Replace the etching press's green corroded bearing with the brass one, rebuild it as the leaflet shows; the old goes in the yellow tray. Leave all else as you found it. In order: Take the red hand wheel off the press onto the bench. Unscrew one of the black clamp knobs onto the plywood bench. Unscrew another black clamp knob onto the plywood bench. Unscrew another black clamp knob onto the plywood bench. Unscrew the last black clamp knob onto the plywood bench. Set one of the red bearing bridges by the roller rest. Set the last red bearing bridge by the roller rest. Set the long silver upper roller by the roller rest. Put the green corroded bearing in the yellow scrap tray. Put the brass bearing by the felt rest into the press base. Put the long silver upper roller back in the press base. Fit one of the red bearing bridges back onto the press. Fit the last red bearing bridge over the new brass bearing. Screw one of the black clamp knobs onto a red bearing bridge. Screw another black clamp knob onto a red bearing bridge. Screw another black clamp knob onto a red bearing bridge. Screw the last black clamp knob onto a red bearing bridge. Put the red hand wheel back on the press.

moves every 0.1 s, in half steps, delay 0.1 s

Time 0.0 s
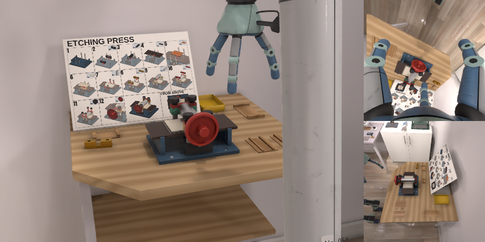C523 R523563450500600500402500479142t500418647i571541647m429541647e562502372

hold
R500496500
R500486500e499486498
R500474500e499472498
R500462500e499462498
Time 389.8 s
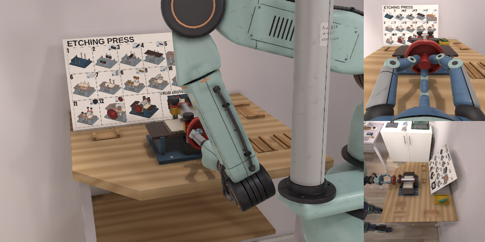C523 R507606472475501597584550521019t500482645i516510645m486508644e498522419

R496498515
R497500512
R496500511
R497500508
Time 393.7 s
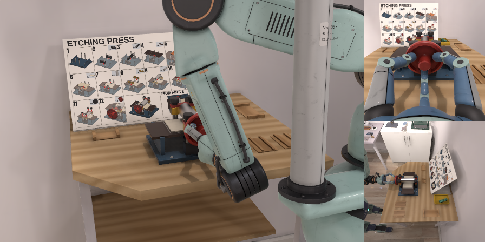C523 R506606476475501597584550521042t500471646i525515646m475515646e498522425

hold
R504500485
R508500470
R509492458
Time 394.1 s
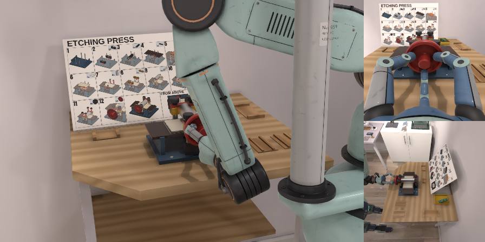C523 R507606473475501597584550521043t500470646i525515646m474515646e498522421

R510478456
R508452470500502500500
R504428489
R500416500
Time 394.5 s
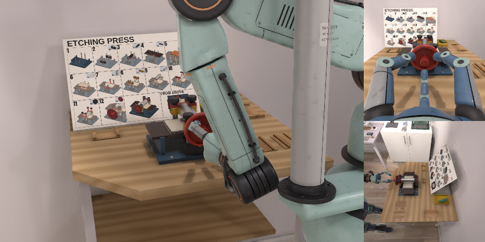C523 R508593467476501597584550520043t500470646i525515646m474515646e502511412

R501418502
R500436500
R500458500
R500478500
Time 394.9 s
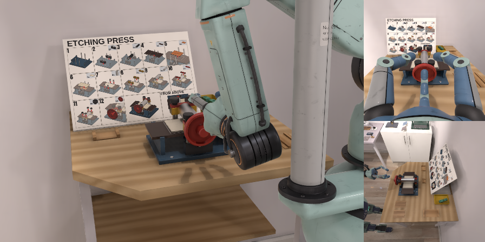C523 R509582467476502597584550520043t500470646i525515646m474515646e512495413

hold
hold
hold
hold
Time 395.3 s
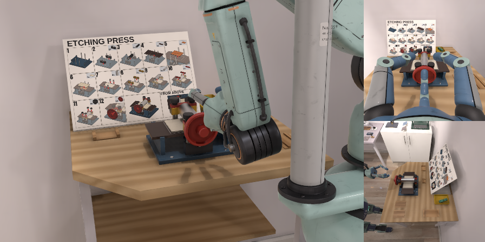C523 R509581467476501597584550520043t500470646i525515646m474515646e513494413

hold
hold
hold
hold
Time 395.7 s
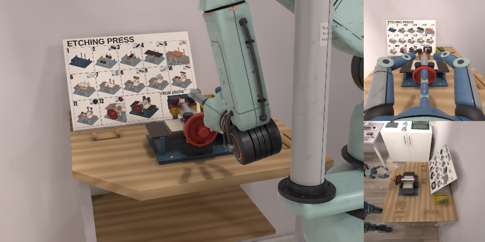C523 R509581467476501597584550520043t500470646i525515646m474515646e513494413

hold
hold
hold
hold
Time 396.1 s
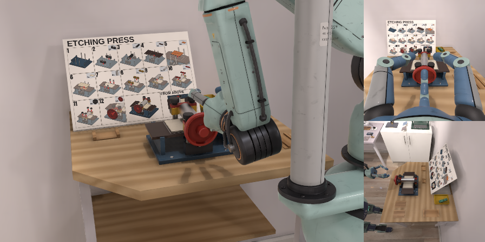C523 R509581467476501597584550520043t500470646i525515646m474515646e513494413

done
